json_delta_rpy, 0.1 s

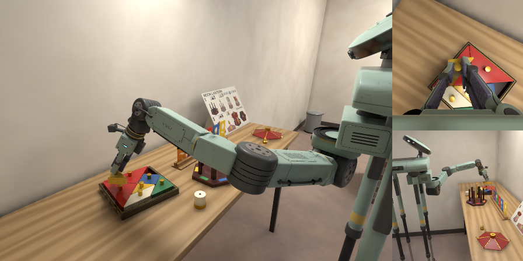R 842 343 134, 46 23 -86, 42 -91 -1, 15. Base. Camera 230 751 517, 53 -78 -34, -83 -56 0

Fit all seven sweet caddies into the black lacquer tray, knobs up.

{"arm": {"position": {"x": 0.8, "y": -22.1, "z": 0.1}, "grip": 0.08}}
